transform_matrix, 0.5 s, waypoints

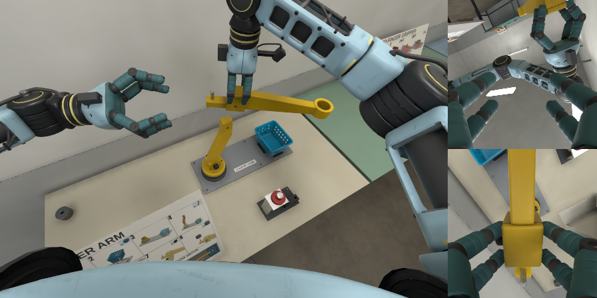R 523 -9 424, 2 4 -100, -100 -1 -2, 36, tips 18 -26 130, 19 26 130, -19 26 130, -19 -25 130. L 393 142 503, 18 -98 0, 91 17 38, 58, tips 19 37 130, 19 -37 131, -19 -37 131, -19 37 131. Base. Head 3 57. Camera 125 6 763, 54 3 -84, 5 -100 0
right matrix: 0.012 -1.000 0.016 0.523 -0.999 -0.011 0.043 -0.009 -0.043 -0.016 -0.999 0.424; gripper: 0.036; thumb: 0.018 -0.026 0.130; index: 0.019 0.026 0.130; middle: -0.019 0.026 0.130; ring: -0.019 -0.025 0.130
left matrix: 0.376 0.909 0.178 0.393 0.065 0.166 -0.984 0.142 -0.924 0.381 0.003 0.503; gripper: 0.058; thumb: 0.019 0.037 0.130; index: 0.019 -0.037 0.131; middle: -0.019 -0.037 0.131; ring: -0.019 0.037 0.131
base: 0.000 0.000 0.000
head: 0.053 0.994

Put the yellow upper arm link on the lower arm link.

right matrix: 0.501 -0.865 -0.003 0.526 -0.865 -0.501 -0.001 0.023 0.000 0.003 -1.000 0.381; gripper: 0.021; thumb: 0.018 -0.005 0.123; index: 0.019 -0.006 0.116; middle: -0.019 -0.006 0.116; ring: -0.019 0.006 0.117
left matrix: 0.376 0.909 0.178 0.393 0.067 0.165 -0.984 0.142 -0.924 0.382 0.001 0.503; middle: -0.019 -0.038 0.131; ring: -0.019 0.038 0.131
